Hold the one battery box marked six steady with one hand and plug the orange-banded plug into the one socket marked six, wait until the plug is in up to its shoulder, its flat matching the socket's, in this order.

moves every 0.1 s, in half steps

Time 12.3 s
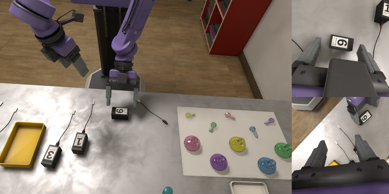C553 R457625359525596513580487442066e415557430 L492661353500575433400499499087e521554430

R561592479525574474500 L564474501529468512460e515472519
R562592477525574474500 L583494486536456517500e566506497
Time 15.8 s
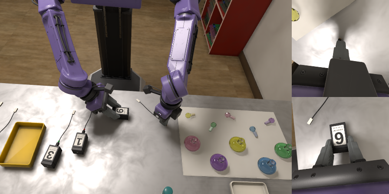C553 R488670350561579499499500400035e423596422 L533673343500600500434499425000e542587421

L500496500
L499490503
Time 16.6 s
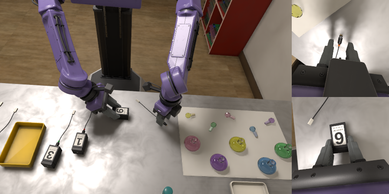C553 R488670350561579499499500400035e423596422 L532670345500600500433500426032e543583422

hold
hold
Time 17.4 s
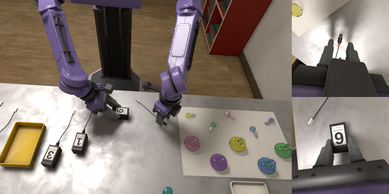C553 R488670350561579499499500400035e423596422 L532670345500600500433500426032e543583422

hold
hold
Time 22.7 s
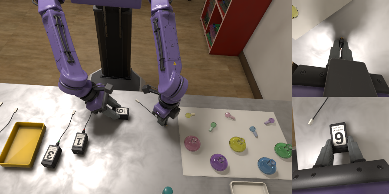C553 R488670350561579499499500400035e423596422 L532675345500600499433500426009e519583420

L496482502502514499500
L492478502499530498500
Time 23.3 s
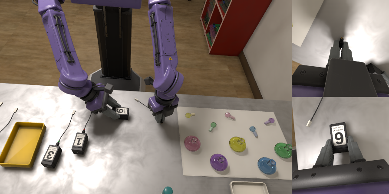C553 R488670350561579499499500400035e423596422 L528671346502600498408501461009e517578421

L471500506499602494500
L470500507499602494500
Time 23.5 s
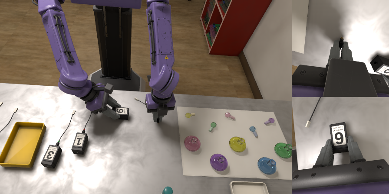C553 R488670350561579499499500400035e423596422 L527671346503600498402503482009e516577421

L470500507497604495500
L470500507497604495500
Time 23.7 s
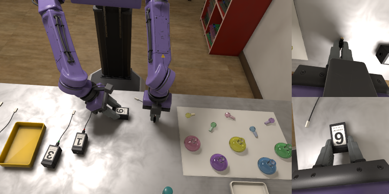C553 R488670350561579499499500400035e423596422 L524671347504600496402505518009e515575422

L470500507497604495500
L470500507499604494500e497480506
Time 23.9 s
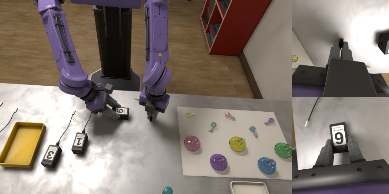C553 R488670350561579499499500400035e423596422 L521672348504600494411506545009e515573422

L468500508499604494500e497482506
L467500506497604495500
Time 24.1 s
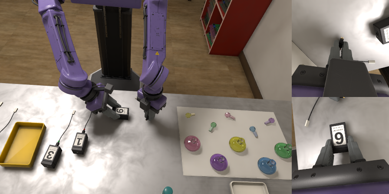C553 R488670350561579499499500400035e423596422 L519672348504600492428508569009e515571423

L467500506497604495500
L467500506497602495500
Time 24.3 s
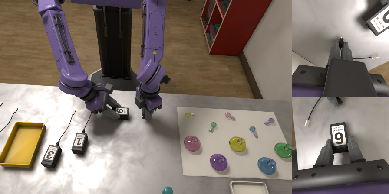C553 R488670350561579499499500400035e423596422 L516672349502600491450509586009e515570423

L467500506497598495500
L467502506497588495500
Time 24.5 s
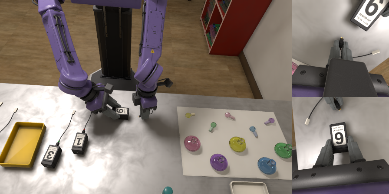C553 R488670350561579499499500400035e423596422 L514672349502599490469510595009e516569423

L466502504498568496500
L468502503499546498500
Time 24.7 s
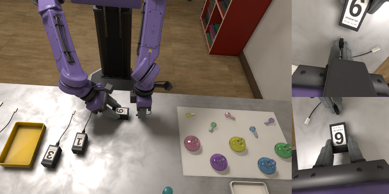C553 R488670350561579499499500400035e423596422 L511672349500599489495511599009e517568424

L472502503
L479502502
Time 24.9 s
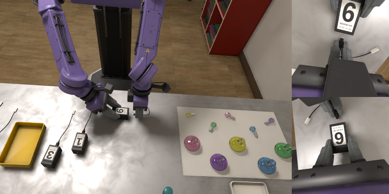C553 R488670350561579499499500400035e423596422 L508672350500599489501511599009e517568424

L487500500500504500500
L494500501
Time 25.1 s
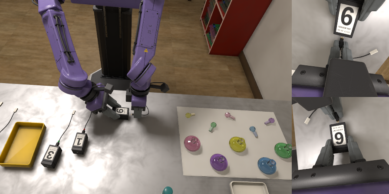C553 R488670350561579499499500400035e423596422 L507672350500599489502511599009e517569424

hold
hold
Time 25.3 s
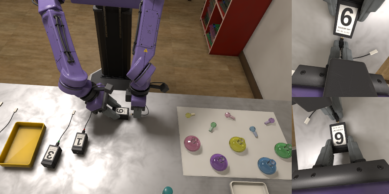C553 R488670350561579499499500400035e423596422 L507672350500599489502511599009e516569424

hold
hold
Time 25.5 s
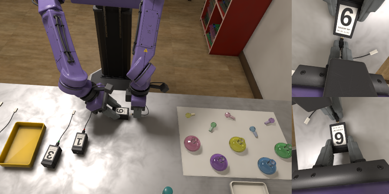C553 R488670350561579499499500400035e423596422 L507672350500599489502511599009e516568424

L500500500497500499500
L497500499496500500500
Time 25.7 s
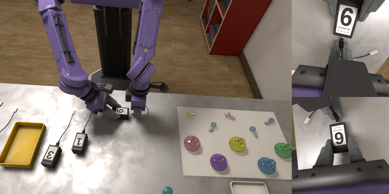C553 R488670350561579499499500400035e423596422 L507672350500599488502512599009e516568424

L496498500493500499500
L495498498489500501500
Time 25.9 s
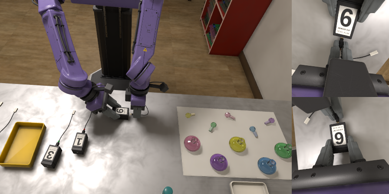C553 R488670350561579499499500400035e423596422 L507672350500599486502514599009e516568424

L493498499489500501500
L493500499491500500500
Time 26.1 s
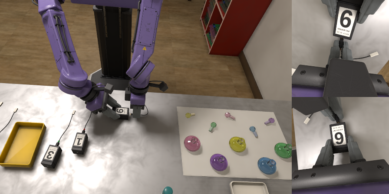C553 R488670350561579499499500400035e423596422 L506672350499599483502517599009e516566424

L491500500
L491500500
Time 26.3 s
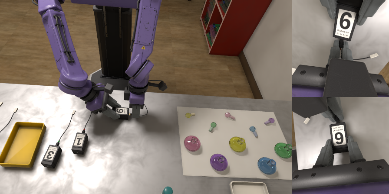C553 R488670350561579499499500400035e423596422 L506672349499598482502518598009e515566425

L489500501
L487498500
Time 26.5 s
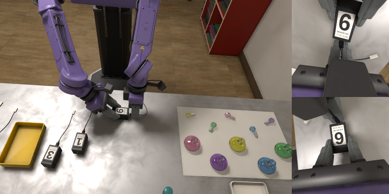C553 R488670350561579499499500400035e423596422 L505672350500598481502519598009e514566425

L485498501
L482500500
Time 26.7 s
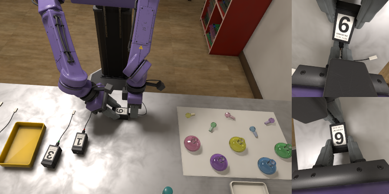C553 R488670350561579499499500400035e423596422 L504672350500598482502518598009e514566425

L482500500
L482500500
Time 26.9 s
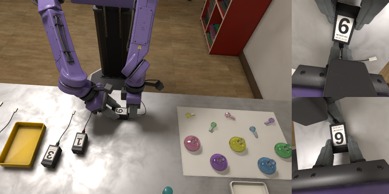C553 R488670350561579499499500400035e423595422 L503672350500598481502519598009e513566425

L482500500
L482500500
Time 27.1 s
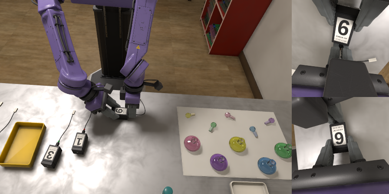C553 R488670350561579499499500400035e423595422 L502672350500598481502519598009e512566425

hold
hold
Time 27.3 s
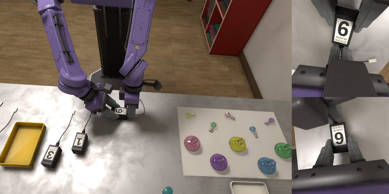C553 R487670350561579499499500400035e423595422 L502672350501598481502519598009e512566425

hold
L494500501
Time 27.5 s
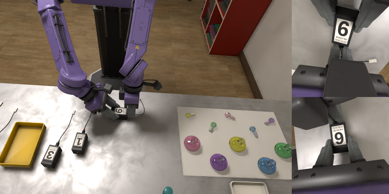C553 R487670350561579499499500400035e423595422 L502672350501598481502519598009e512566425

L498500501
L503500501
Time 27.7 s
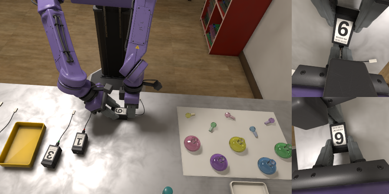C553 R487670350561579499499500400035e423595422 L502672350500598481502519598009e512566425

L505500502
L507500501
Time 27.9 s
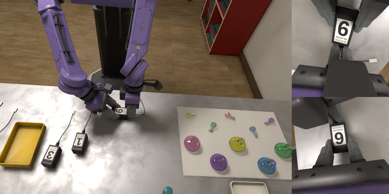C553 R488670350561579499499500400035e423595422 L502672350500598481502519598009e513566425

hold
hold
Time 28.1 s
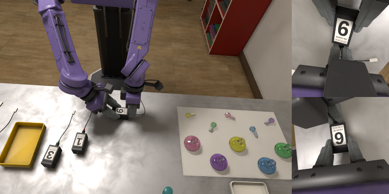C553 R488670350561579499499500400035e423596422 L503672350499598481502519598009e513566425

hold
L500498500500500500521
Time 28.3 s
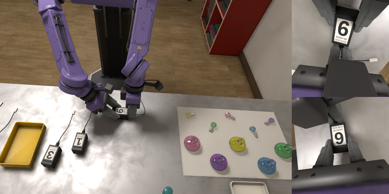C553 R488670350561579499499500400035e424596422 L503672350500598482502518598009e513566425

R500500500
hold
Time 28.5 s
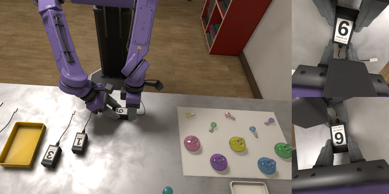C553 R488670350561579499499500400035e424596422 L503672350499598482502518598030e513566425

L500500500
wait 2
L501498502
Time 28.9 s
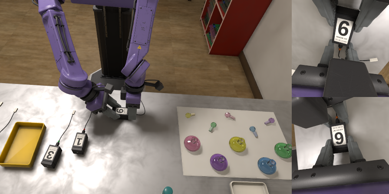C553 R488670350561579499499500400035e424596422 L503672350499598482502518598030e513566425

L502488504
R500500500500500500525 L505476504
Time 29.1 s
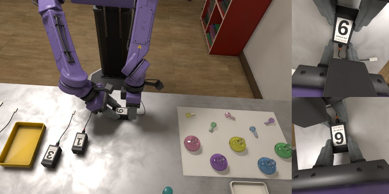C553 R488670350561579499499500400037e424596422 L503671350499598481502519598030e513566425

L510456506
R497496499 L516440510
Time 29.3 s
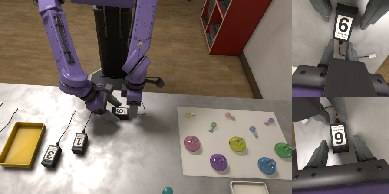C553 R488671350561579499499500400060e424596422 L504668350500598481502519598030e514563426

R491486500 L523422510
R482476500 L528416510e514442531
